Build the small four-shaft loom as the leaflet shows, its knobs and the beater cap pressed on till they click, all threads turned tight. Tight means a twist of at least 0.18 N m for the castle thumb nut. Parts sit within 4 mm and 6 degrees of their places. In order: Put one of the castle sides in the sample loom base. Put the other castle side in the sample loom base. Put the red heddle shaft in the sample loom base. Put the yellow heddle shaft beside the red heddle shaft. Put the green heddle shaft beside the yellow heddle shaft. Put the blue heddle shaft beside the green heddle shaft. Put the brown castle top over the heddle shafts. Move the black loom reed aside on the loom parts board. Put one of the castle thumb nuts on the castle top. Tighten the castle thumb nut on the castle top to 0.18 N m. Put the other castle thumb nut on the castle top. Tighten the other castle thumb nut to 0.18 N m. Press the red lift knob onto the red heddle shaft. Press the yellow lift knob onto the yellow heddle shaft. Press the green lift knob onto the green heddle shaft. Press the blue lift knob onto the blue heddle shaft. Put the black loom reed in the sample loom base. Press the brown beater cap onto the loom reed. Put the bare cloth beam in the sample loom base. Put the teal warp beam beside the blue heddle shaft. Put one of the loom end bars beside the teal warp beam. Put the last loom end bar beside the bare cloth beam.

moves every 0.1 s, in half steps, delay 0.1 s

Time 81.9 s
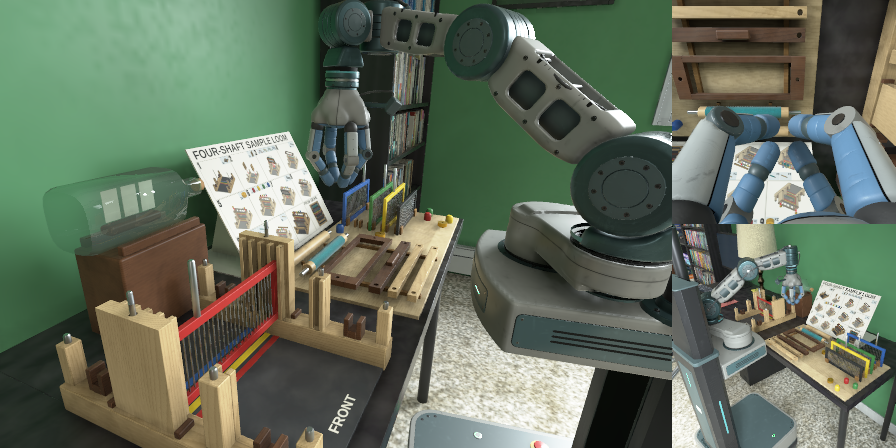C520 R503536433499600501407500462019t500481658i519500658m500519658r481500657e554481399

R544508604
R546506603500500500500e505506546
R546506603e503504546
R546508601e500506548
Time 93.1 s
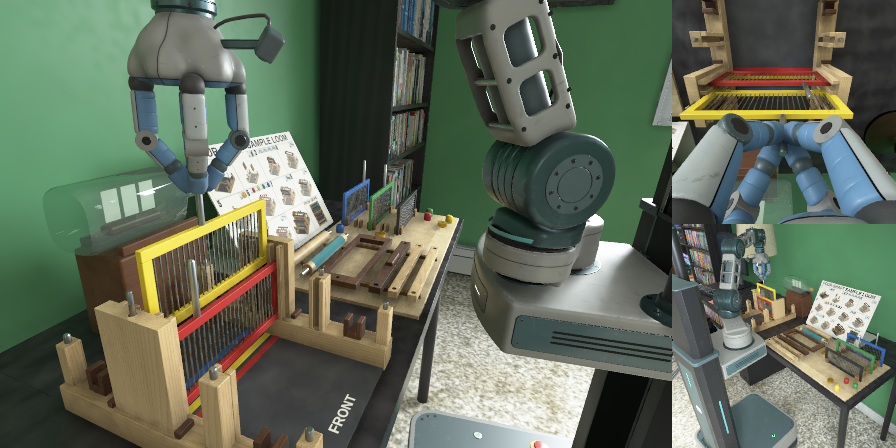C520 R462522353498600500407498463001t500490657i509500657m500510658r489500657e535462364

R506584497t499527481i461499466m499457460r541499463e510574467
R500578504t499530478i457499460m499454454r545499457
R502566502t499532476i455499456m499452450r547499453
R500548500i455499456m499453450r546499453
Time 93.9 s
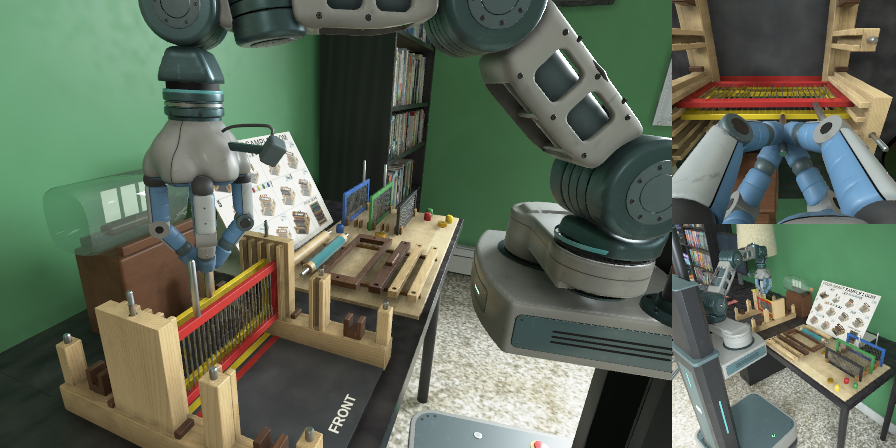C520 R462544353498600500407498463000t500490657i509500657m500509657r490500657e536475357

Ri466498473m498462467r536499470
Ri466498473m498462467r537499470
Rt500515491i476499484m499473481r526499482
Rt500504498i494500497m500493496r507500497
Rt500498500i501500500m500501500r499500500
Rt500497500i503500500m500503500r497500500
Rt500494499i507500499m500507499r494500499
Rt500492500i509500499m500508499r493500499
Rt500494501i507500500r495500500
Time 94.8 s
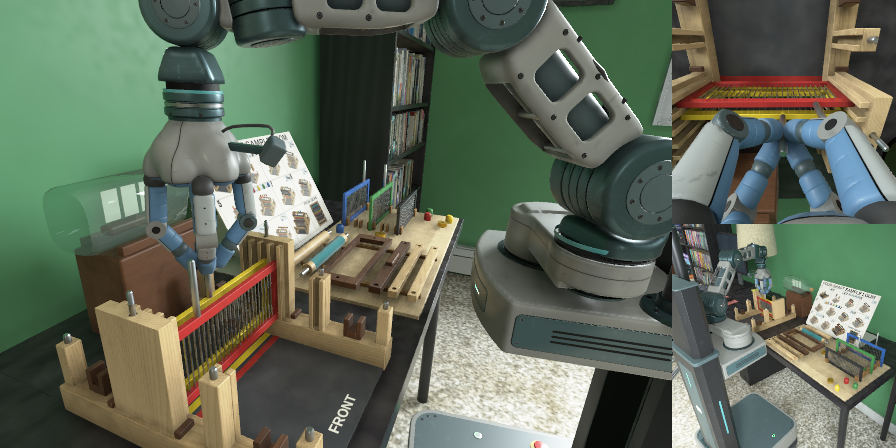C520 R462544353498600500407498463011t500485657i514500657m500515657r484500657e536475357

Rt500498500i503500500m500503500
hold
Rt500501500
hold
R500498500
R500494500
R500480502
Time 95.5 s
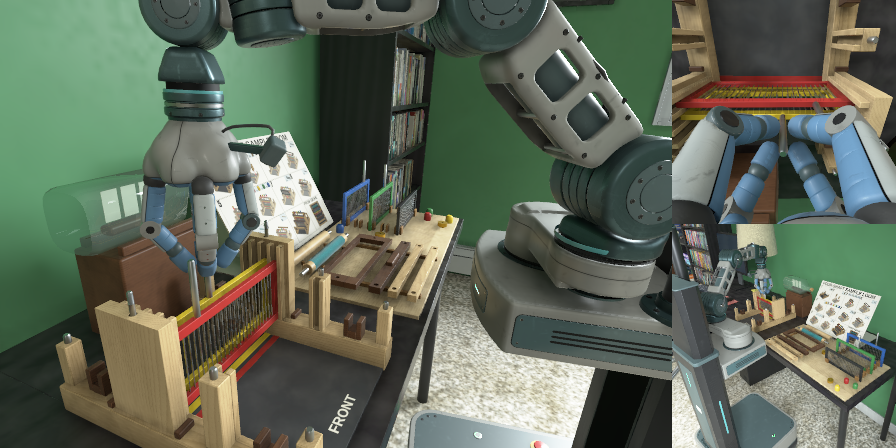C520 R462544353498600500407498463019t500481657i519500657m500519657r481500657e536475357

R503464506
R508446515
R514440531
R520452554
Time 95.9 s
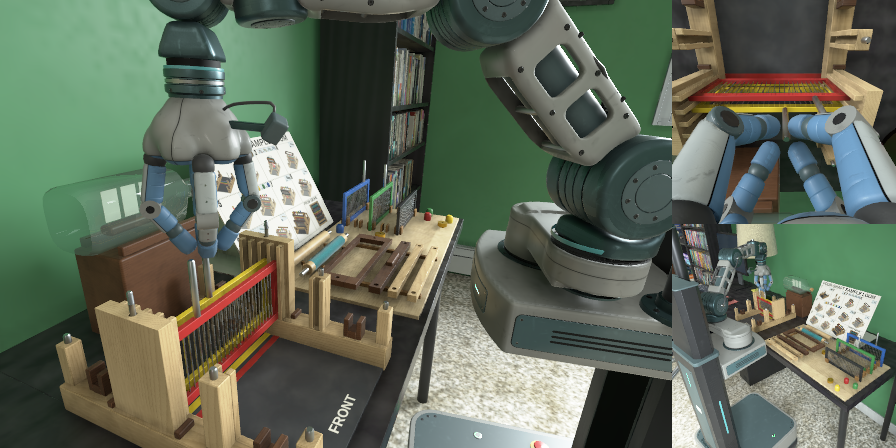C520 R463537355497600500407498463019t500481657i519500657m500519657r481500657e537473358

R529472575
R537492590e534488530
R542504600
R544508604
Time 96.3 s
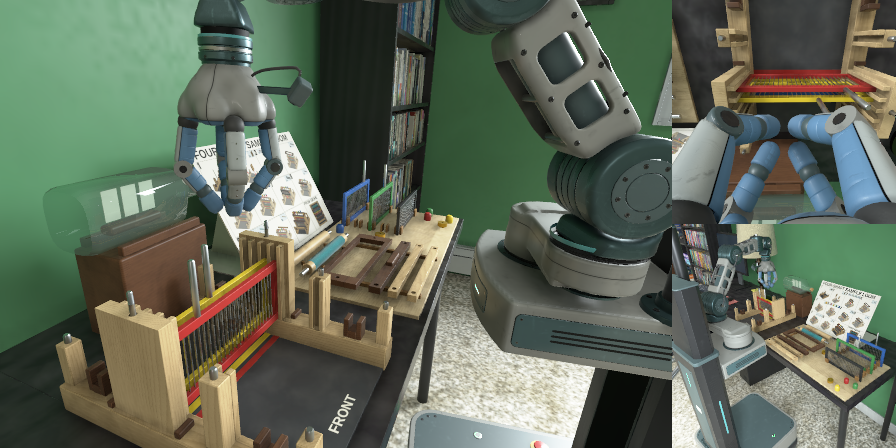C520 R469530369497600500407497463019t500481657i519500657m500519657r481500657e542469363

R543508606
R542508604
R542506604
R542506604502500498500
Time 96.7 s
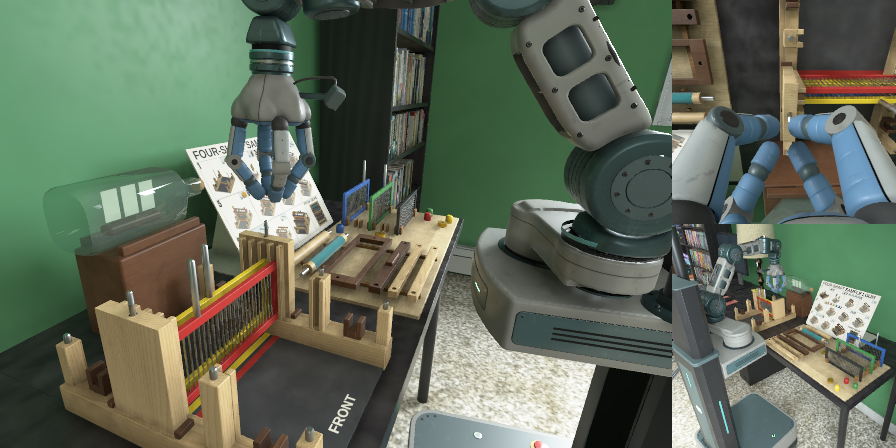C520 R478532391497600499407497463019t500481657i519500657m500519657r481500657e549465371

R542508604e510504531
R542508604
R542508604
R543506606
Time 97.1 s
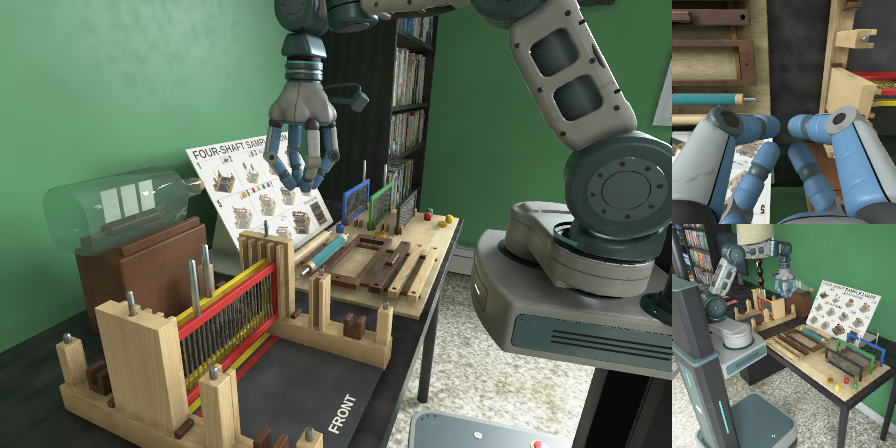C520 R487534413498600499407498462019t500481657i519500657m500519657r481500657e552465378

R542508604
R542508604e495512545
R542508604e493514547
R542508604502502498500e487516548
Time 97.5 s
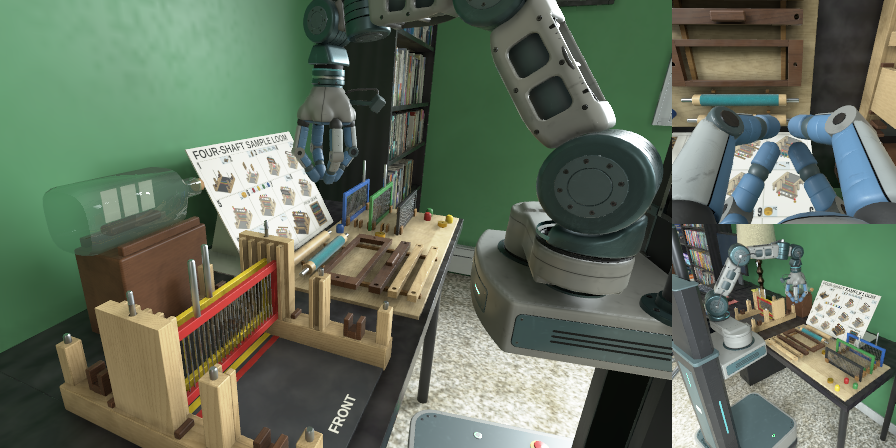C520 R497535435498600499407498462019t500481657i519500657m500519657r481500657e551466387

R542508604e486518552
R542508604e487522558
R542508604t500499500
R542508604
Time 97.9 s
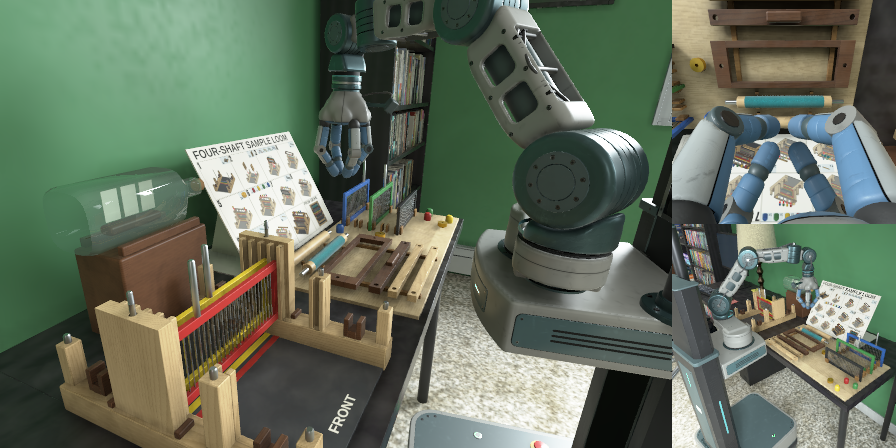C520 R506537457499600500407499463019t500481657i519500657m500519657r481500657e548470399

R542508604e482512567
R542508604e482516573
R542510604e487524578
R542508604e491532582
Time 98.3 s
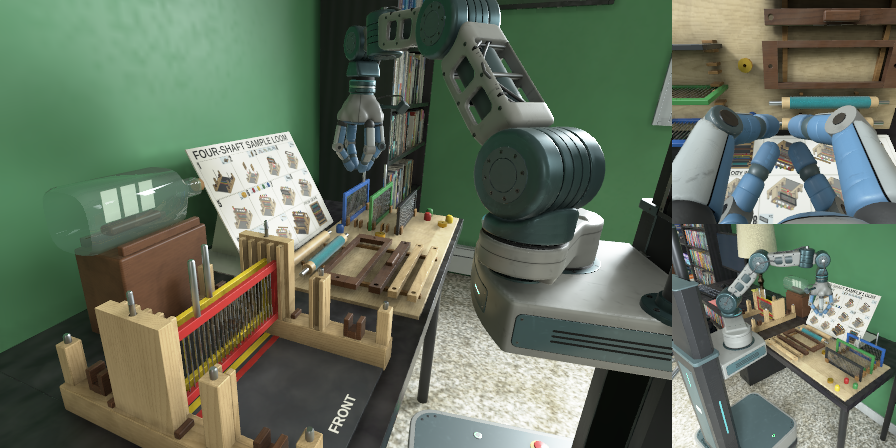C520 R515539480499600499407499463020t500480657i519500657m500519657r481500657e545474414

R543508606e494534587
R542508604e494536589
R542508604e501530591
R544508604502500500500e503524594
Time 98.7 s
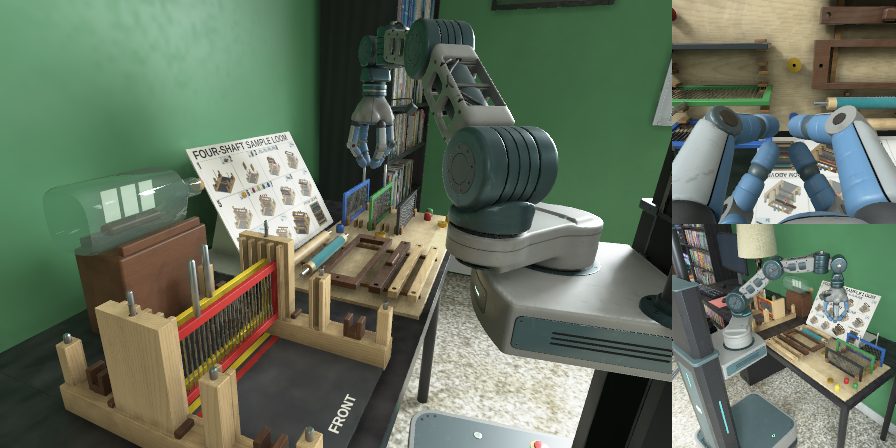C520 R524541502499600500407499463020t500480657i519500657m500519657r481500657e543481433

R544506604e507516596
R544506602e515512593
R541510592
R530510567
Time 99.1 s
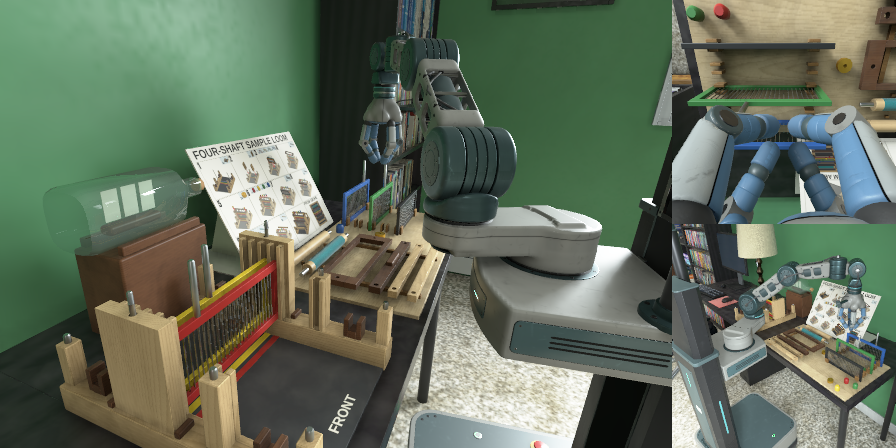C520 R534542523500600500407500463020t500480657i519500657m500519657r481500657e545485453

R517506540
R506500517
R503500506500500500500
hold
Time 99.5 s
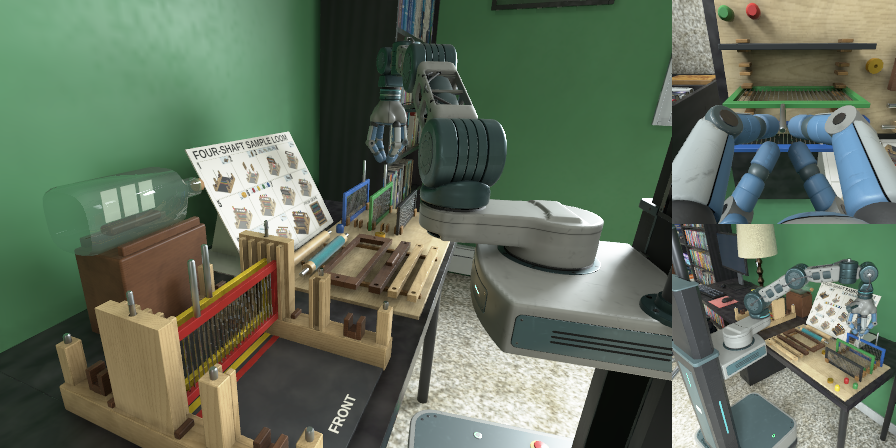C520 R538543533500600500407500463020t500480657i519500657m500519657r481500657e547486463

hold
R500508498
R500518498
R500530498
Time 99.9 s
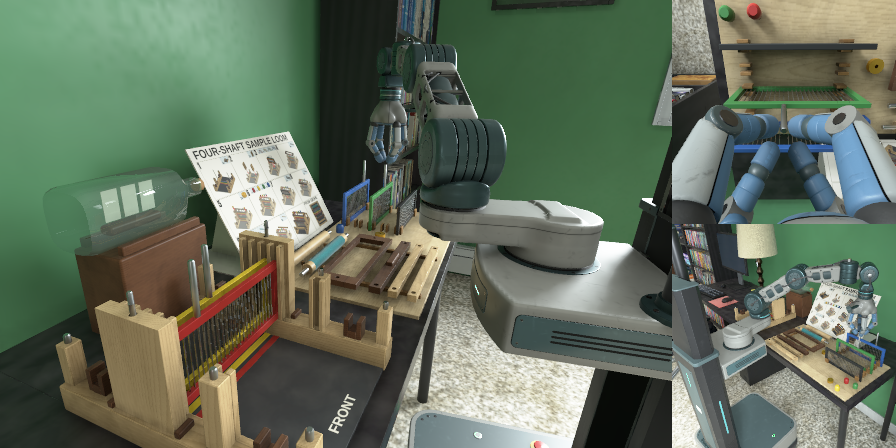C520 R538544534500600500407500463020t500480657i519500657m500519657r481500657e547486463

R500534500t500505500i496500500m500495500r505500500
R500532500
R500524500t500505500i496500500m500495500r505500500
R500512500t500505500i496500500m500495500r505500500
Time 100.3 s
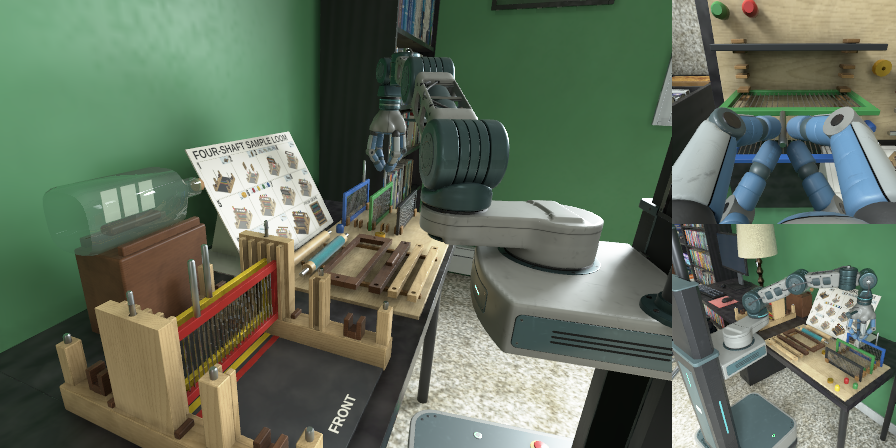C520 R538550533500600500407499463013t500484658i517500657m500516657r484500658e547492463

Rt500505500i496500500m500495500r505500500
R500500500t500505500i496500500m500495500r505500500
Rt500501500i495500500m500499500r501500500
Rt500500499i495500500
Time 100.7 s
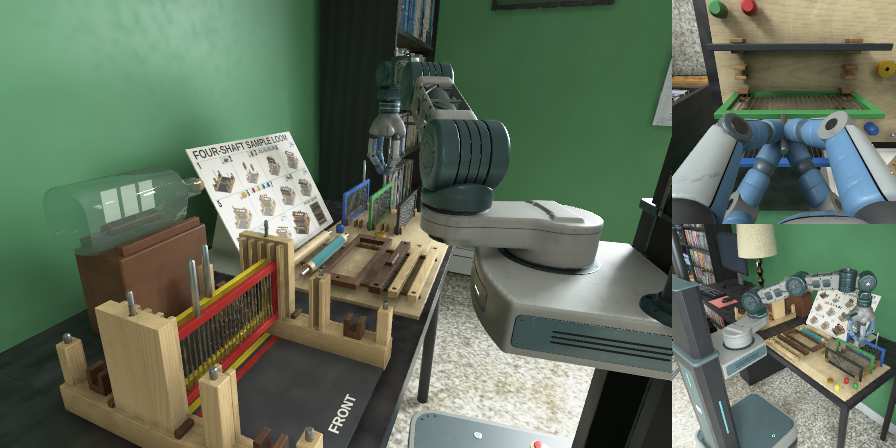C520 R538552533500600500407500463005t500488658i513500658m500512658r488500659e547494463

Rt500509495i490500494m500488493r513500493
Rt500522487i473500481m500469480r531500479
R500492500t500527482i465500471m500462470r539500469
R500476500t500525483m500463471r538500470
R500452498
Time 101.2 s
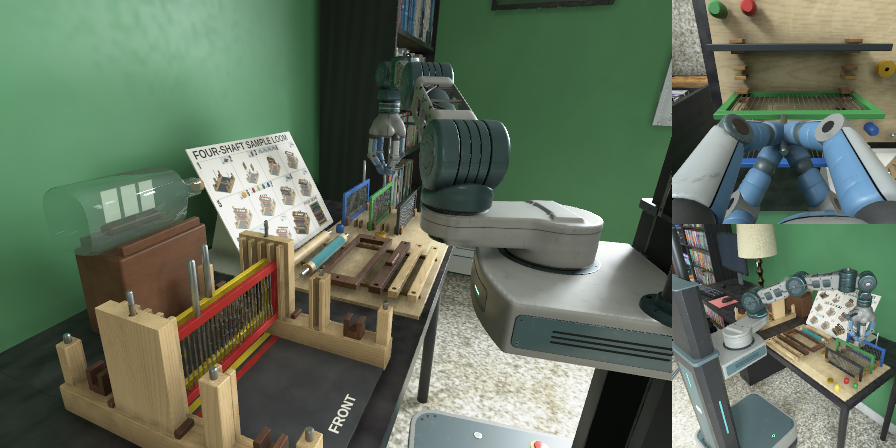C520 R538551533500600500407500463001t500490657i510500657m500511657r490500657e547494463

R497426492r537500471
R494412485
R489414473t500526482i464500470m500461469r539500468
R483424462t500529479i461500465m500458463r543500462
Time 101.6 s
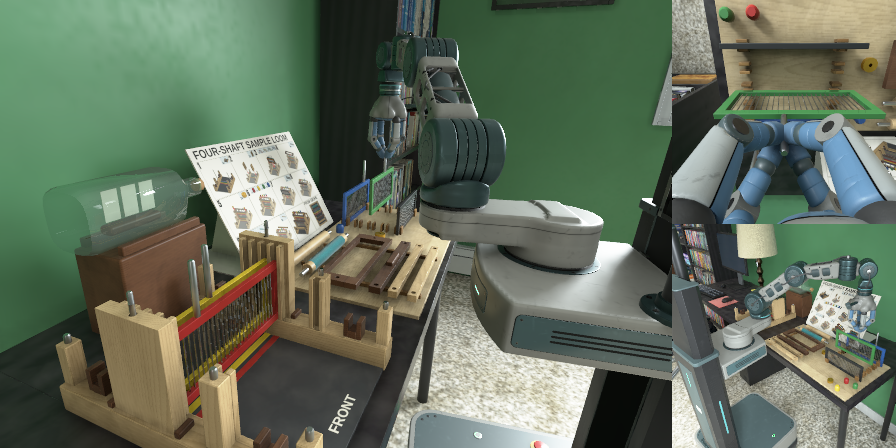C520 R537537532500600500407500463001t500491657i510500657m500510657r490500657e548481461

R480432450t500532476i457500460m500455458r546500457
R475444441t500533474i456500457m500453455r547500454
R470454429
R464464418e485464421
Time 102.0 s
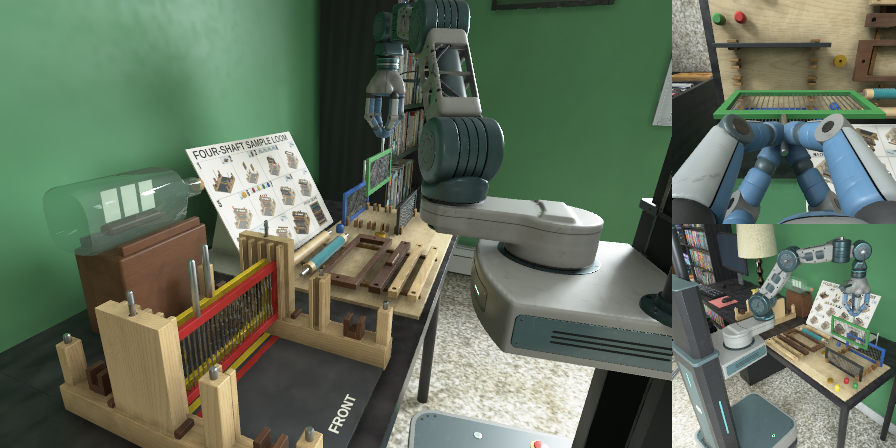C520 R533523522500600500407500463000t500491657i509500657m500510657r490500657e548466452

R461474408e480474412
R456478400e483478407
R456480400e490484413
R456480400
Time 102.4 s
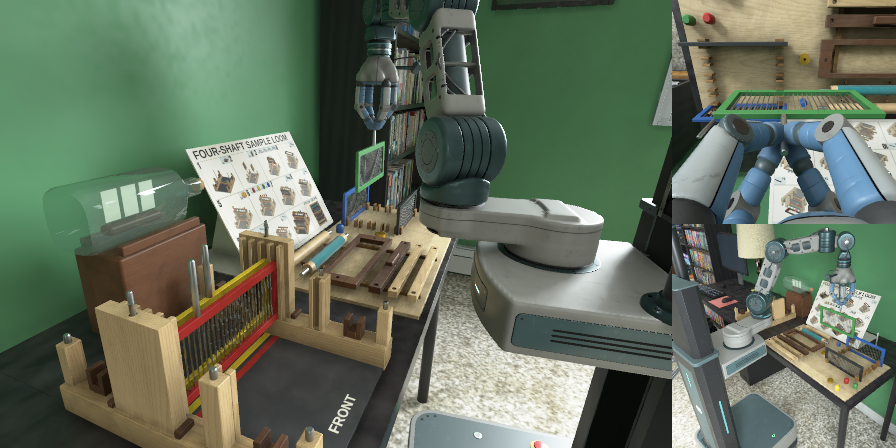C520 R524516503500600500407500463000t500491657i509500657m500510657r490500657e545459434

R456480398
R456482398
R456484398
R456484398e519488437
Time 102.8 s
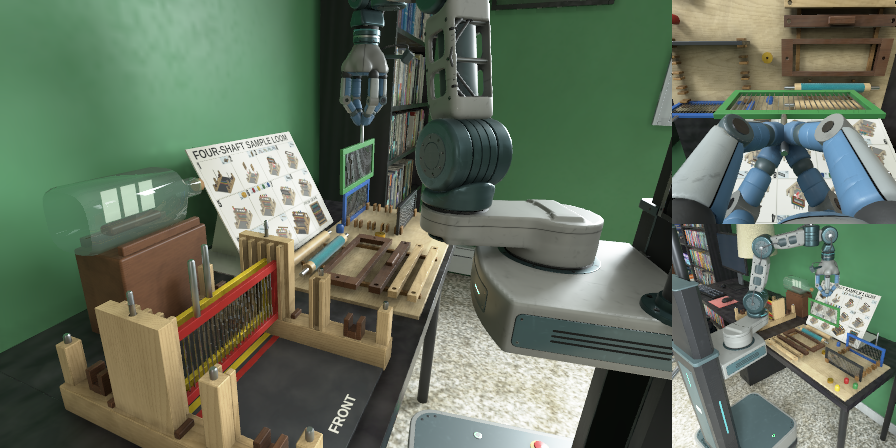C520 R515512482500600501407500463000t500491657i509500657m500510657r490500657e545456416

R456482400e522490443
R458484402e518496448
R454482399
R454480399
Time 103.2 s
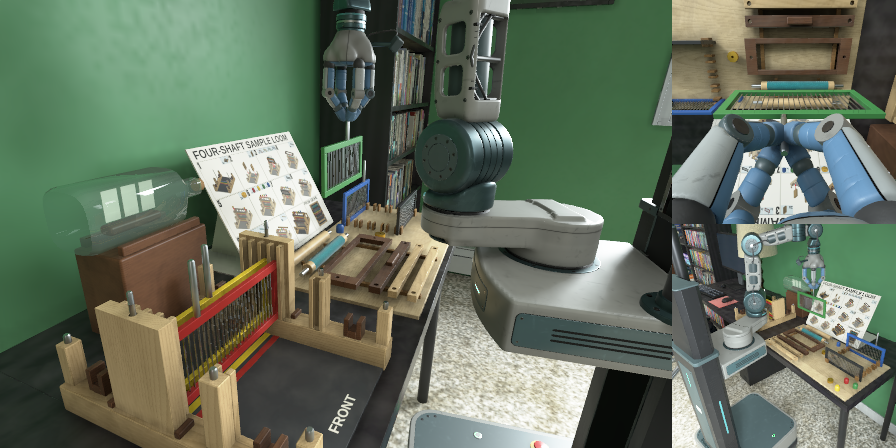C520 R505508460500600500407500463000t500491657i509500657m500510657r490500657e548454403

R456480400
R456480400t500532475i456500456m499453454
R454480399
R454480399
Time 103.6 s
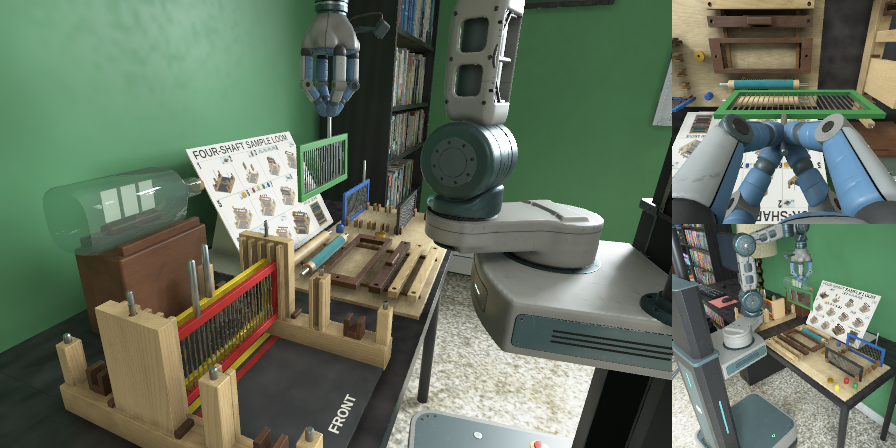C520 R496504439500600500407500463000t500491657i509500657m500510657r490500657e550454394

R456480398
R456480400
R456482400
R454482401
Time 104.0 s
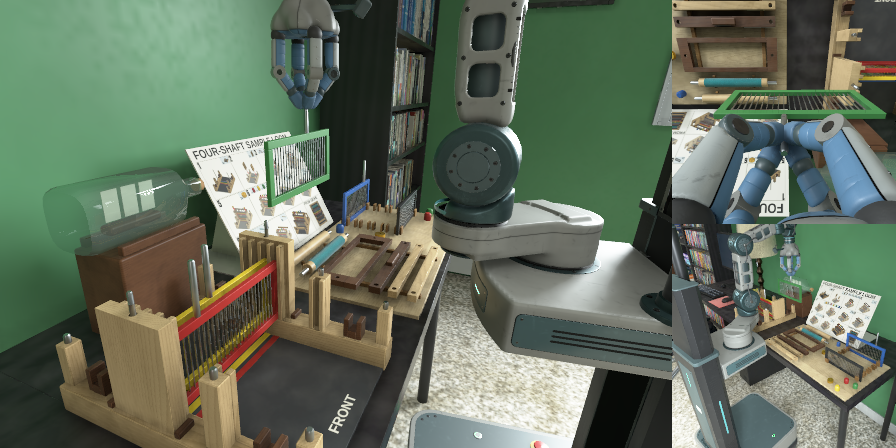C520 R486500417500600500407500463000t500491657i509500656m500510657r490500657e549454389

R454482399
R454482399
R456482398
R456482400
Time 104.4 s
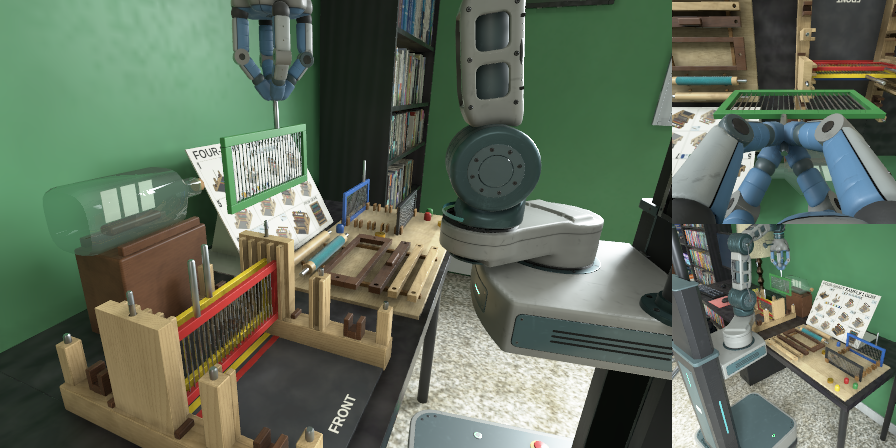C520 R476496396500600501407500463000t500491657i509500656m500510657r490500657e543455384

R457484404
R459494412t499532476m499453455e449520464
R467510425t499532476m499453454
R475524441t499532476m499453454
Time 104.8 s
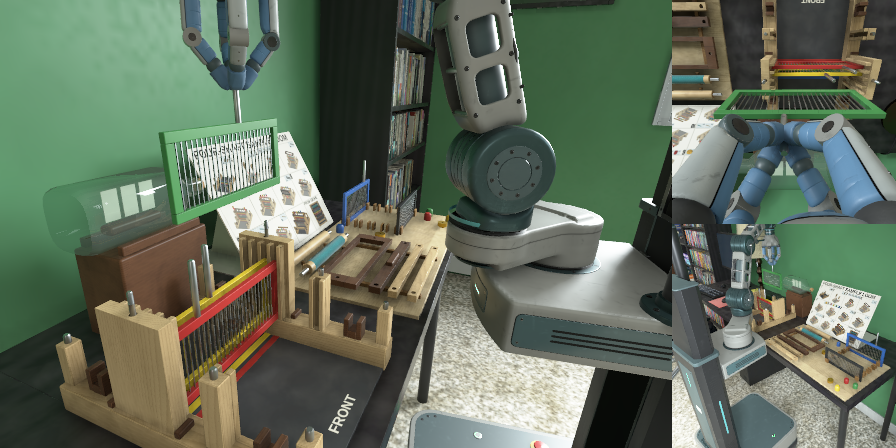C520 R467493376500600501407500463000t500491657i509500656m500510657r490500657e532458378

R481530462t499532476m499453454
R487538475t499532476m499453454
R494548483t499529479i459500461m499456460r544500459
R497548490t499526482i462500467m498460466r541500465
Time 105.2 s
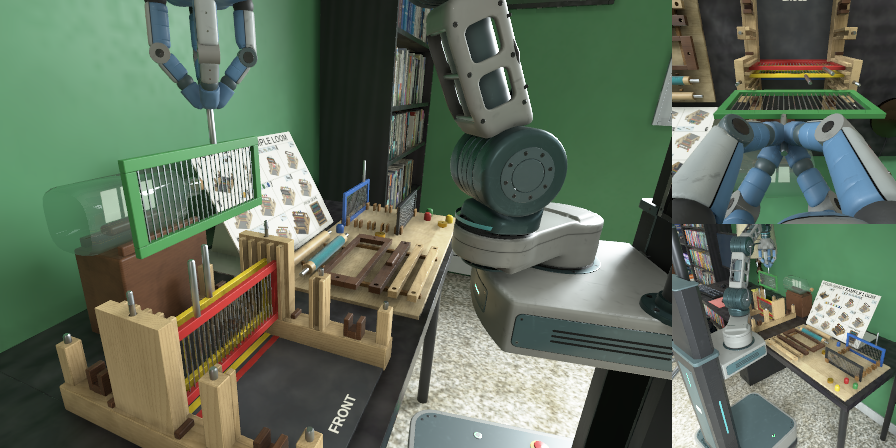C520 R463500366500600500407500463000t500491657i509500656m500510657r490500657e530460374

R498542496t499529479i459500461m498456460r544500459
R498530500t499532476i456500456m499453454r547500454
Rt499532476m499453454
Rt499530478i458500459m498455458r545500457
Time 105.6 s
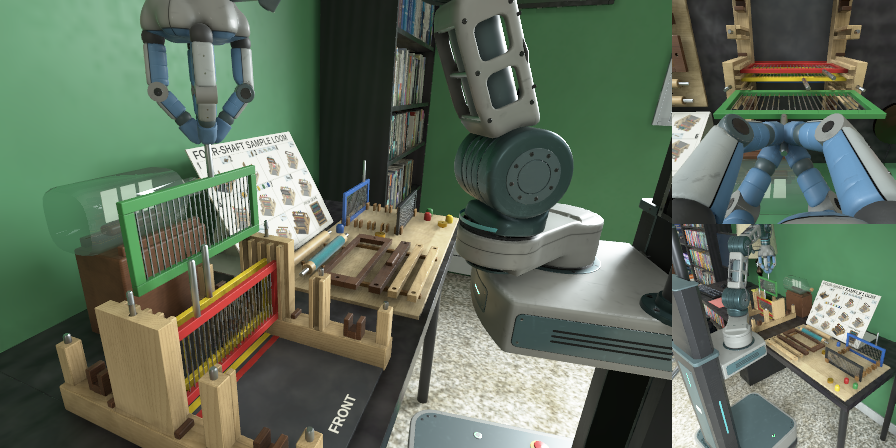C520 R462509364500600500407500463000t500491657i509500656m500510657r490500657e532459373

Rt499525483i463501468m498460467r540501466
Rt499523485i466501472m498463471r537501470
Rt499523485m498463471
Rt499523485m498463471
Rt499523485m498463470
Rt499523485m498463470r537501470
Rt499523485m498463470r537501470
Rt499523486m498463471r537501470
Rt499523486m498463471r537501470
Rt499523485m498463470r537501470
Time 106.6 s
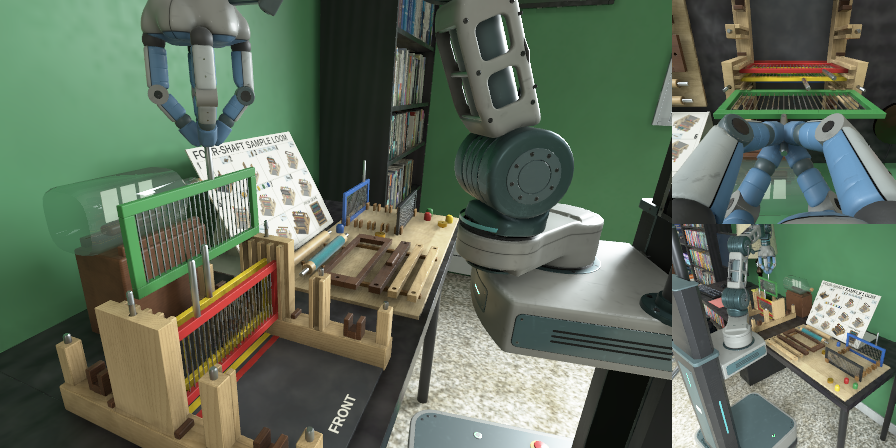C520 R462509364500600500407500463001t500491657i510500657m500510657r490500657e532459373

R502500502t499523485m498463471r537501470
R502504502t499523485m498463471r537501470
R502508500500500502500t499523485m497463471r537501470
R500510500t499523485m497463471r537501470
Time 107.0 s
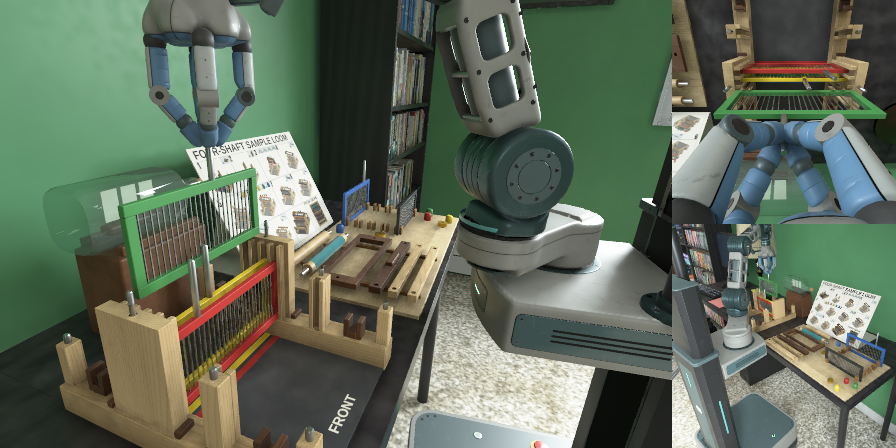C520 R462509365500600500407500463001t500490657i510500657m500510657r490500657e533459373

R500512500502500502500t499523485m497463471r537501470
R500512500502500502500t499523485m497463471
R502512500500500502500t499523485m497463471
R502510500t499523485m497463471
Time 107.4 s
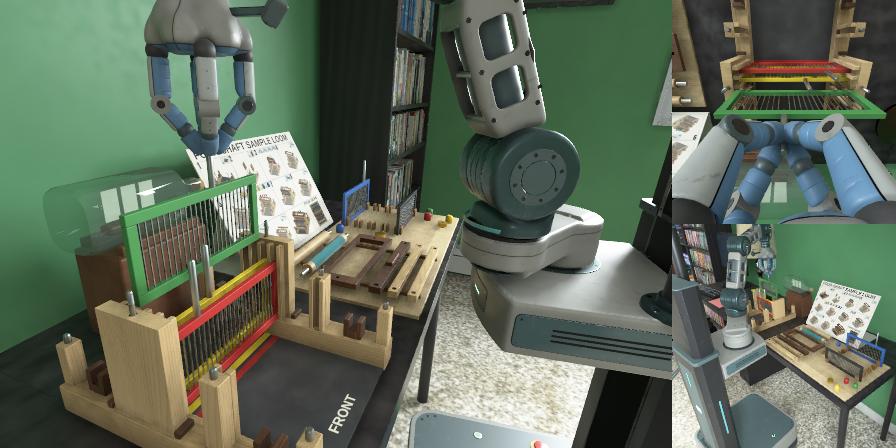C520 R462512365499600501407499463001t500490657i510500657m500510657r490500657e533459372

R500510502t499523485m497463470
Rt499523485m497463470
Rt499523485i466501472m497463470r538501470
Rt499523485i466501472m497463470r538501470
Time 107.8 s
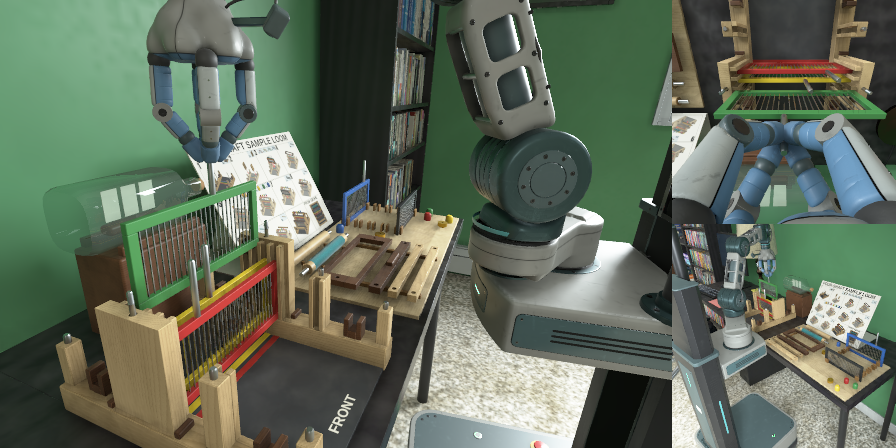C520 R462514364498600500407498463001t500490657i510500657m500510657r490500657e534460371

Rt499523486i466501472m497463471r538501470
Rt499523486m497463471r538501470
R500510500t499523485m497463470
R500528500t499523485m497463471e495528478
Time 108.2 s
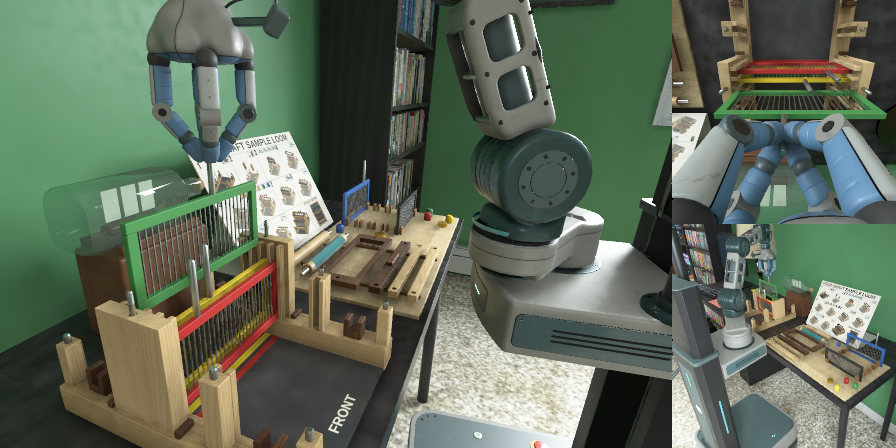C520 R462514365498600500407498463001t500490657i510500657m500510657r490500657e534460371

R500550498t499523485i466501472m497463470e491550475
R502568500t499523485i466501472m497463470e492570481
R500578502t499523485i466501472m497463470r538501469e495578489
R500580504t499523485i466501472m497463470r538501469
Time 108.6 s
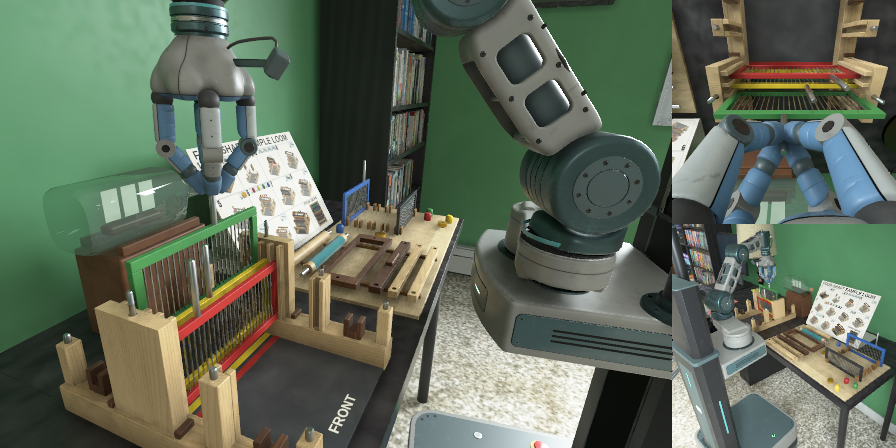C520 R462526364498600501407499463001t500490657i510500657m500510657r490500657e533469367

R500574502t499524484i464501470m497462468r539501467
R502564502t499523485i466501472m497463470r538501469
R502548502t499523485i466501472m497463470r538501469
R500532500t499523485i466501472m497463470r538501469
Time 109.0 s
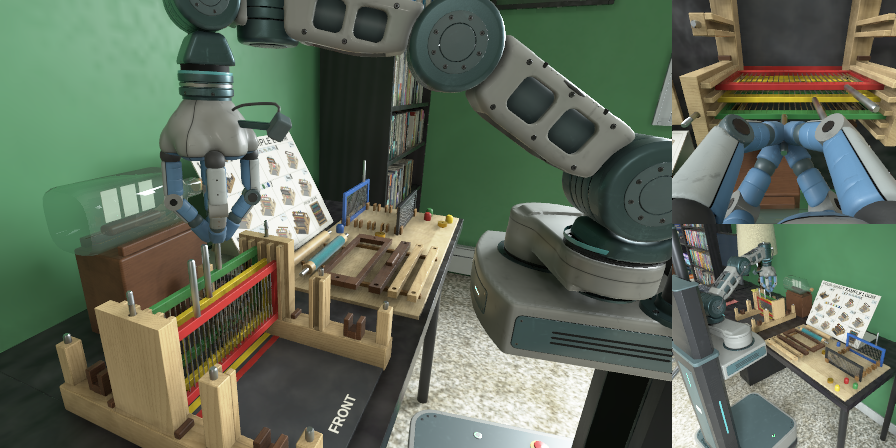C520 R462541364498600500407499463001t500491657i510500657m500510657r490500657e532485366

R500516500t499523485i466501472m497463470r538501469
R500506500t499523485i466501472m497463470r538501469
Rt499523485i466501472m497463470r538501469
Rt499523485i466501472m497463470r538501469
Rt499523485i466501472m497463470r538501469
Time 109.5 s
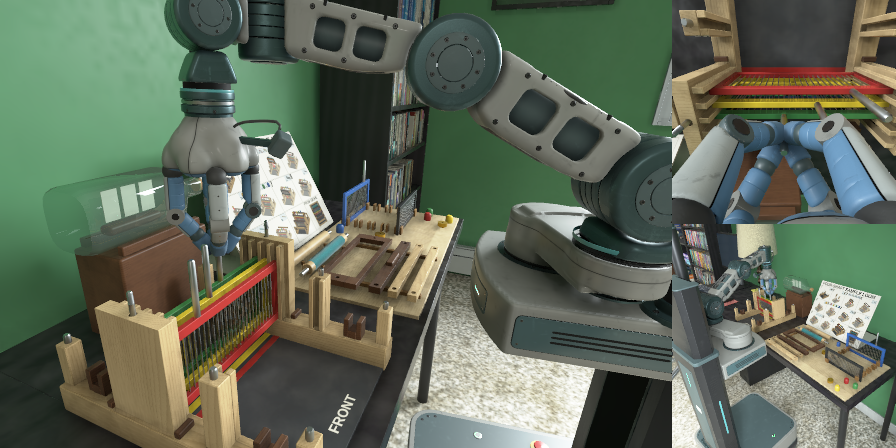C520 R462544365498600501407498463002t500490657i510500657m500511657r489500658e532489366

Rt499515491i476500483m498474482r527500482
Rt500504498i494500497m499493497r507500497
Rt500498500i501500500m500502500r498500500
Rt500497500i503500500m500503500r497500500
Rt500493499i506500499m500506499r494500499
Rt500492499i508500499m500508499r493500499
Rt500494500i506500500m500506500
Rt500498501i503500501m500502500r497500500
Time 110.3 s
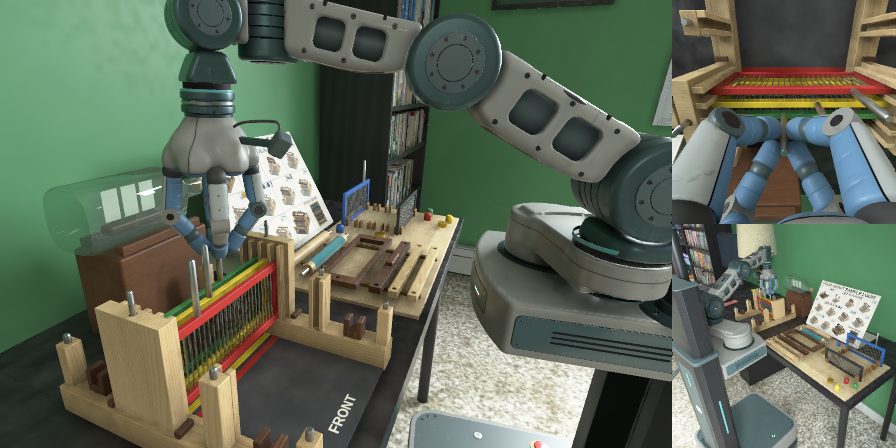C520 R462544365498600501407498463017t500482657i517500656m500518657r483500657e532489366

hold
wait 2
R500498500
R500494500
R500480502
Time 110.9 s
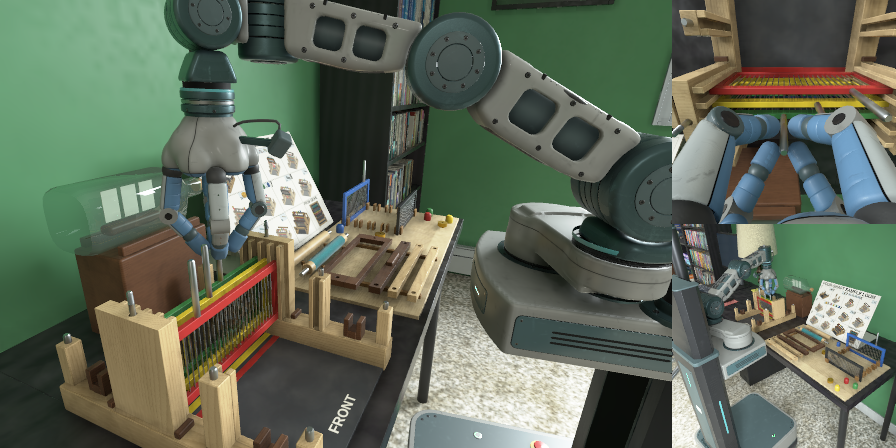C520 R462544364498600501407498463018t500481658i519500657m500519657r481500657e532489366

R501464506
R506446515
R512440533
R519452556
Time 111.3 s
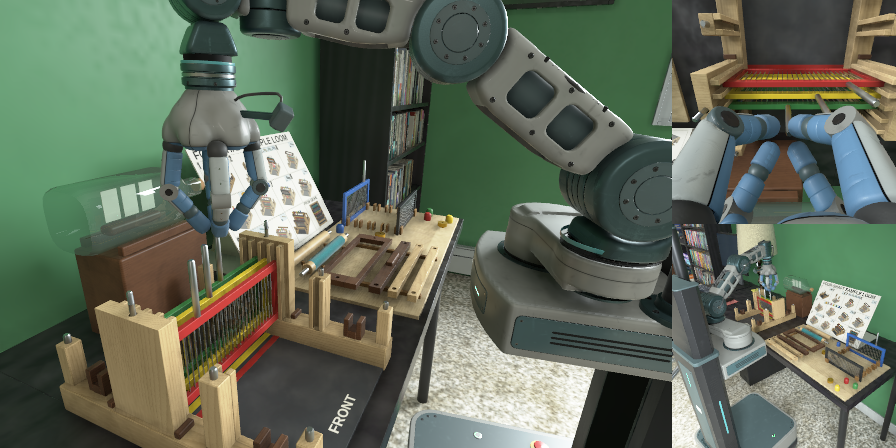C520 R463535367498600501407498463018t500481658i519500657m500519657r481500657e533482367

R523472576
R529492593
R534504603
R535508607
